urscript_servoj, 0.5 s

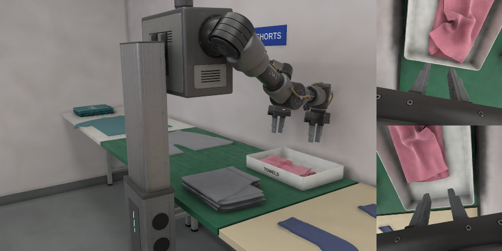R joints 51 -14 -4 39 -25 -100 -54, 633 -67 167, -14 -1 -99, 99 5 -14, 33. L joints 84 -1 -130 39 -63 32 50, 624 158 165, -14 -1 -99, -99 -5 14, 33. Torso joints 916. Base. Camera -528 -1123 566, 45 87 -21, 88 -46 -3
servoj([0.8904, -0.2398, -0.0674, 0.6822, -0.4388, -1.7444, -0.9435]) # right
rq_move(179) # right
servoj([1.4608, -0.0218, -2.2712, 0.6726, -1.1061, 0.5544, 0.8660]) # left
rq_move(179) # left
set_torso([0.916])
set_base([0.000, 0.000, 0.0000])

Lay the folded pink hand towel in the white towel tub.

servoj([0.8941, -0.2387, -0.0704, 0.6718, -0.4339, -1.7368, -0.9470]) # right
servoj([1.4570, -0.0262, -2.2741, 0.6590, -1.1079, 0.5597, 0.8589]) # left
set_torso([0.864])
set_base([0.000, 0.000, -0.0004])
